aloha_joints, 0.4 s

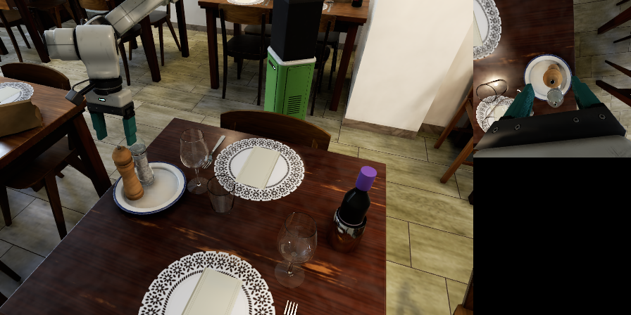R joints -25 66 -62 80 -126 102 32, 601 527 227, 9 16 -98, 87 -50 0, 74. Torso joints 468. Camera 449 1183 694, -18 -72 -67, -97 24 -1
[-0.438, 1.159, -1.088, 1.391, -2.199, 1.773, 0.553, 0.79, 0.468]

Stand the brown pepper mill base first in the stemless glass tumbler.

[-0.437, 1.157, -1.091, 1.378, -2.201, 1.771, 0.552, 0.79, 0.468]
